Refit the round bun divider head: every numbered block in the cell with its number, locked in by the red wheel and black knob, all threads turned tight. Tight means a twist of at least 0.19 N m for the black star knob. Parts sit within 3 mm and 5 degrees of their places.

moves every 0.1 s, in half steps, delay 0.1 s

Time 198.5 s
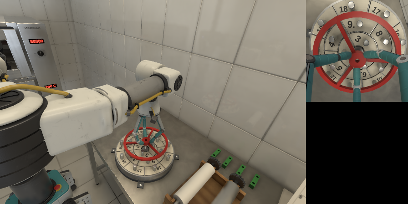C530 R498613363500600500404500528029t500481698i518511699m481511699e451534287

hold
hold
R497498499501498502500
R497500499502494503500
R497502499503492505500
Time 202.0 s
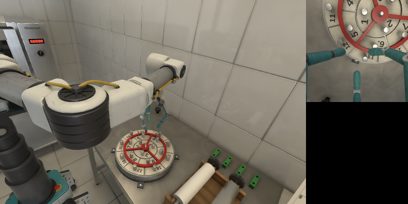C530 R504612392498600501402497522054t500467700i529517699m471517700e465540308

R527496671500494496500
R527496671
R528500668501494497500
R528514659
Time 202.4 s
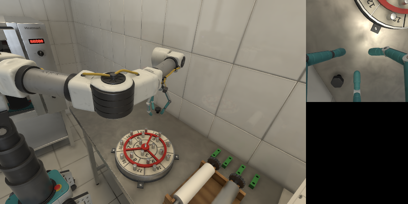C530 R509612419498600500402498519054t500467700i529517699m471517700e474544334

R523530643501494497500
R516540610
R511538576
R505526541
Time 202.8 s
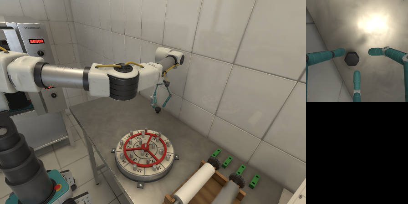C530 R514617442499600500401499516054t500467700i529517699m471517700e474546360

R501512518501500497500
hold
hold
hold
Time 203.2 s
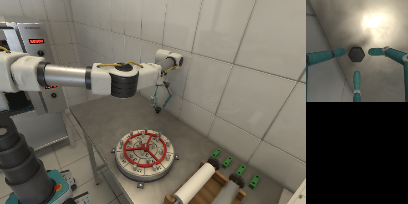C530 R514620446500600500401500516054t500467700i529517699m471517700e474547366

hold
R497506499t500506500i496497500m504497500
R497518499
R498530501t500506500i496498500m504498500
R498534501t500506500i496498500m505498500
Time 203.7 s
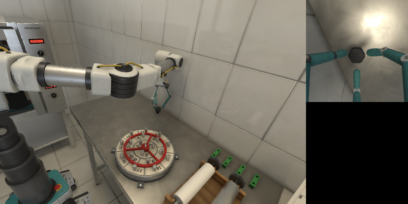C530 R515621446500600500401500516044t500472700i525514699m474514700e474548366

R498530501t500506500i496498500m505498500
R497522499t500506500i496498500m504497500
Rt500506500i496498500m504497500
Rt500501500i499499500m501499500
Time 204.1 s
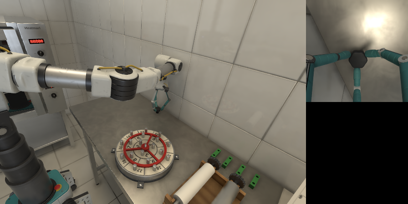C530 R515626446500600500401500516034t500479700i521513699m479512700e473550366

Rt500505498i493495498m508496498
Rt500511496i486491495m515492495
Rt500514495i482489494m518490493
Ri482490494
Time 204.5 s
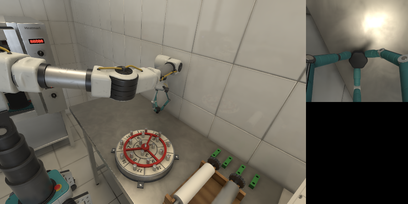C530 R515627446500600500401500516031t500481699i521512699m480512699e473550366

Rm517490494
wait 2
R496482500
R495460498
R494422490502490499500
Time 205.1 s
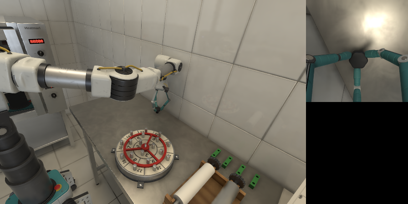C530 R515626446500600500401500516030t500481699i520512699m481512699e473550366

R491394475500474500500
R485392449500446500500
R480410424500420500500
R477442403499398498500e506474398
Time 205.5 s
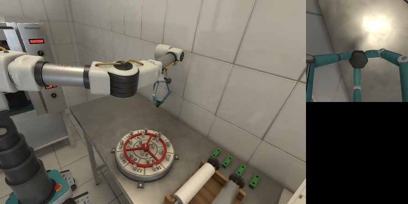C530 R514611441500600500400500498030t500481699i520512699m481512699e474545362

R475470390499384498500
R473488387498378501500
R472496385498374501500t500512497i482490494m518491495
R472498385498374501500
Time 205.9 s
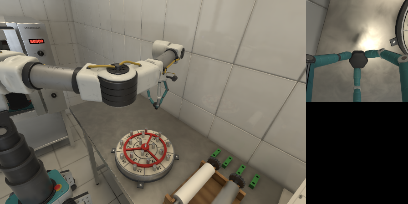C530 R510606424501600500421501439030t500481699i520512699m481512699e475541344

R472496385498372501500
R471496383498374501500
R471498383498374501500
R472498385498374501500
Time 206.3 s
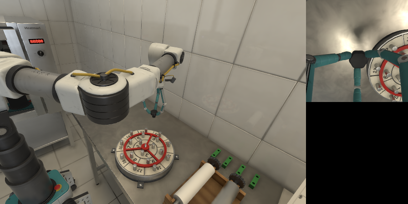C530 R506606405501600500480500402031t500481699i520512699m481512700e472541325

R472496385498372501500
R472496385498372501500
R472496385500372500500
R472498385500374500500
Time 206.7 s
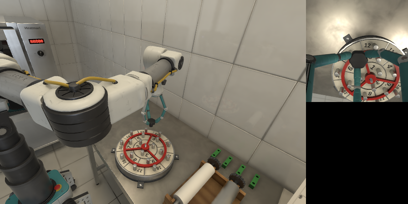C530 R502606386501600500549500413031t500481699i520512699m481512700e465539307

R471498388500376500500
R473500400498388501500
R478504416498406501500e452492435
R484512443498434501500
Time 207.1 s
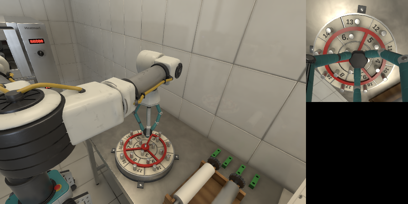C530 R498606369501600500593499462031t500481699i520512699m481512700e455536292

R490518466500462500500
R494518485498482501500
hold
Ri481491493m518491493
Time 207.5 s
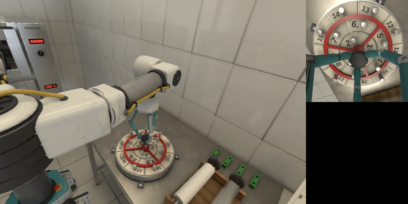C530 R497609363500600500599500484031t500481699i520512699m481512700e450535286

R497498502500500500500
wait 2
R497496499
hold
R497498499
